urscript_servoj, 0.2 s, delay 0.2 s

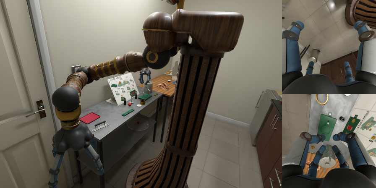R joints 102 100 -120 121 83 -58 60, 377 -616 201, 1 -1 -100, 75 -66 1, 42, tips 0 -30 179, 31 0 179, 0 31 179, -30 0 179. L joints -6 70 99 133 -70 -97 -37, 289 586 240, 0 0 -100, 0 -100 0, 195, tips 0 110 179, 110 0 179, 0 -110 179, -110 0 179. Torso joints 504. Base. Camera -58 900 731, 27 -88 -40, -94 -32 6
servoj([1.7747, 1.7540, -2.0959, 2.1079, 1.4470, -1.0200, 1.0394]) # right
rq_move(201) # right
set_thumb([0.000, -0.030, 0.179]) # right
set_index([0.031, 0.000, 0.179]) # right
set_middle([0.000, 0.031, 0.179]) # right
set_ring([-0.030, 0.000, 0.179]) # right
servoj([-0.1134, 1.2225, 1.7194, 2.3208, -1.2147, -1.7017, -0.6395]) # left
rq_move(0) # left
set_thumb([0.000, 0.110, 0.179]) # left
set_index([0.110, 0.000, 0.179]) # left
set_middle([0.000, -0.110, 0.179]) # left
set_ring([-0.110, 0.000, 0.179]) # left
set_torso([0.504])
set_base([0.000, 0.000, 0.0000])

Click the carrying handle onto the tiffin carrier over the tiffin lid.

servoj([1.6621, 1.7157, -2.1245, 2.2613, 1.3055, -1.0509, 1.2061]) # right
set_thumb([0.000, -0.030, 0.178]) # right
set_index([0.030, 0.000, 0.179]) # right
set_middle([0.000, 0.030, 0.179]) # right
set_ring([-0.031, 0.000, 0.179]) # right
servoj([-0.1138, 1.2222, 1.7207, 2.3209, -1.2138, -1.7015, -0.6395]) # left
set_base([0.000, 0.000, 0.0003])
